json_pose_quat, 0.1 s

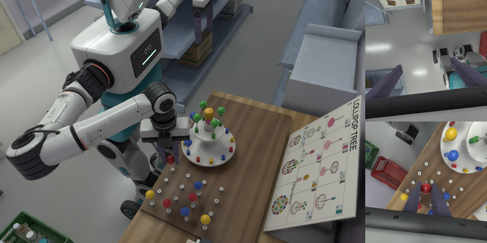R 358 -295 159, 0 0 -100, 91 41 0, 26. L 250 299 259, 0 0 -100, 0 -100 0, 128. Base. Camera 612 -690 823, -31 61 -73, 92 40 -6
{"right": {"position": [0.358, -0.295, 0.159], "rotation": [0.000, -0.545, -0.838, -0.001], "gripper": 0.026}, "left": {"position": [0.250, 0.299, 0.259], "rotation": [0.000, -1.000, 0.000, 0.000], "gripper": 0.128}, "base": [0.000, 0.000, 0.000]}

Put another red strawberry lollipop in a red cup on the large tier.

{"right": {"position": [0.394, -0.274, 0.172], "rotation": [0.001, -0.520, -0.854, -0.001], "gripper": 0.020}}
